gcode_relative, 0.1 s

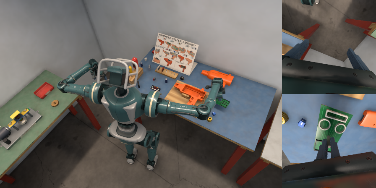R 377 -650 111, 4 -25 -97, 99 15 0, 10. L 299 386 154, 1 0 -100, 1 100 0, 110. Base. Camera -641 -509 1471, 53 29 -80, 33 -94 -12

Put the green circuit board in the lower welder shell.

T1 G91 G1 X6.1 Y22.0 Z1.2 A0.0 B0.0 C0.5 S0.5
